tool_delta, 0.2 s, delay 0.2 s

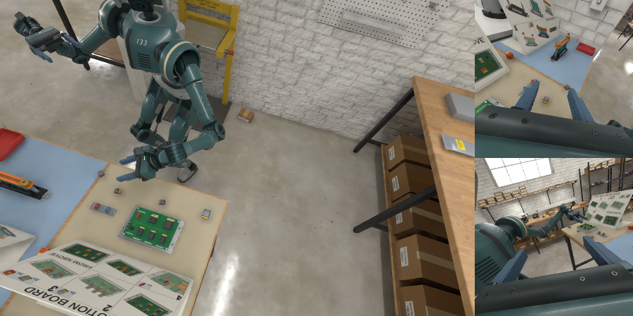R -598 611 838, 85 7 -53, -53 4 -85, 110. L -299 736 402, -88 45 -11, -12 1 99, 56. Base. Camera 888, 11 83 55, 99 -13 0

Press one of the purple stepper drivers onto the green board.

R500500500 L461485553475490514500
